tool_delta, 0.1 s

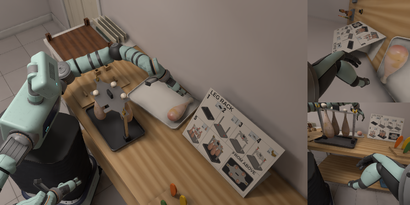R -372 1192 533, -22 80 56, 93 0 36, 46, tips 12 10 105, 18 68 105, 4 69 105. L 122 1079 968, 38 84 39, -71 0 70, 46, tips 12 -10 105, 18 -69 105, 3 -69 106. Base. Camera 1262, 0 77 64, 100 0 0

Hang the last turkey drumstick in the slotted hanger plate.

R500500500500500500500t500499500i500500500m500500500 L498496561498501497500t500501500m500500500 B500500500
